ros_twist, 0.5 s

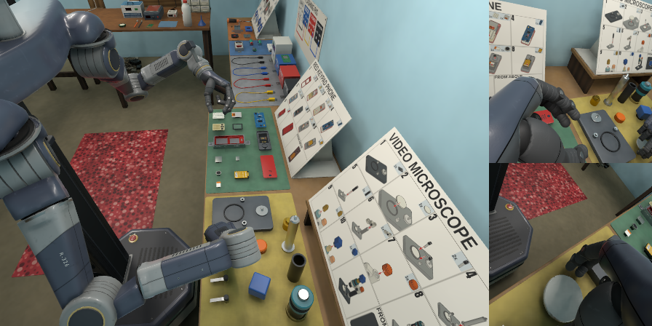R 414 -205 20, 0 0 -100, -43 90 0, 72, tips 15 3 125, 24 90 126, 6 90 125, -10 40 66, -21 39 60. L 424 172 248, -10 -81 -58, -99 12 0, 30, tips 15 -24 124, 24 -69 126, 6 -69 125, -10 -40 66, -22 -39 60. Base. Camera 461 -567 739, 5 70 -71, 100 -6 1

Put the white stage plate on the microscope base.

right_twist: {linear: {x: 0.000, y: 0.000, z: -0.001}, angular: {x: 0.00, y: 0.00, z: 0.00}}
right_gripper: {position: 0.063}
right_thumb: {thumb_x: 0.000, thumb_y: 0.011, thumb_z: 0.000}
right_index: {index_x: 0.000, index_y: -0.011, index_z: 0.000}
right_middle: {middle_x: 0.000, middle_y: -0.014, middle_z: 0.000}
right_ring: {ring_x: 0.000, ring_y: 0.000, ring_z: 0.000}
right_little: {little_x: 0.000, little_y: 0.000, little_z: 0.000}
left_twist: {linear: {x: 0.000, y: 0.000, z: 0.000}, angular: {x: 0.00, y: 0.00, z: 0.00}}
left_gripper: {position: 0.030}
left_thumb: {thumb_x: 0.000, thumb_y: 0.000, thumb_z: 0.000}
left_index: {index_x: 0.000, index_y: 0.000, index_z: 0.000}
left_middle: {middle_x: 0.000, middle_y: 0.000, middle_z: 0.000}
left_ring: {ring_x: 0.000, ring_y: 0.000, ring_z: 0.000}
left_little: {little_x: 0.000, little_y: 0.000, little_z: 0.000}
cmd_vel: {linear: {x: 0.000, y: 0.000}, angular: {z: 0.000}}
